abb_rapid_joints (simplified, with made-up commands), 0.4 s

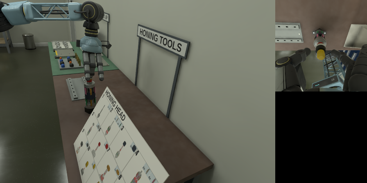R joints -31 70 -100 101 62 99 55, 622 -211 240, -13 3 -99, -61 -79 6, 66, tips 0 -46 171, 30 125 157, 0 43 173, -30 125 157. Torso joints 437. Camera 15 -759 580, 80 36 -48, 45 -89 9
MoveAbsJ [-31.1,70.0,-99.9,100.6,61.7,99.3,54.8], v10, fine, tool0;
g_MoveTo 65.6;
Set_thumb [0.0,-46.1,171.3];
Set_index [30.3,124.9,156.9];
Set_middle [0.0,42.8,172.8];
Set_ring [-30.3,124.7,156.8];
Set_torso [436.6];

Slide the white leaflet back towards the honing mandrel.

MoveAbsJ [-30.9,68.9,-100.5,99.8,60.6,100.0,55.0], v40, fine, tool0;
g_MoveTo 64.6;
Set_thumb [0.0,-44.7,170.7];
Set_index [30.3,124.8,157.0];
Set_middle [0.0,42.7,172.8];
Set_ring [-30.3,124.8,156.7];
